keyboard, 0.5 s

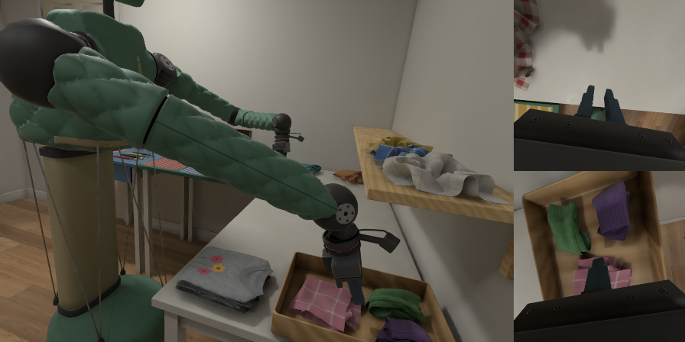R 237 373 473, 39 92 0, -28 12 -95, 0. L 146 295 1221, 12 98 -19, -34 -14 -93, 20. Base. Camera 1213, 2 25 97, 100 -8 0

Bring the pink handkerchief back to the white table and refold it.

R> d2 r5 w4 i1 l1
